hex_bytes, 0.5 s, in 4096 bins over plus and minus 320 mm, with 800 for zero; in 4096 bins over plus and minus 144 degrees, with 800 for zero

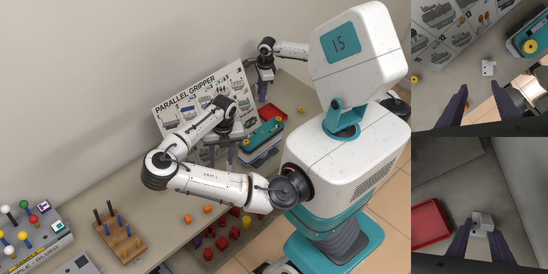R 238 1206 1338, 0 100 0, -15 0 99, 34. L 50 1089 876, 0 100 1, 98 0 18, 51. Base. Camera 2070, 0 74 67, 100 0 0

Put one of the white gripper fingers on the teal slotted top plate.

7CD7B97318008007E3FFF8008008008008008009A7800800800
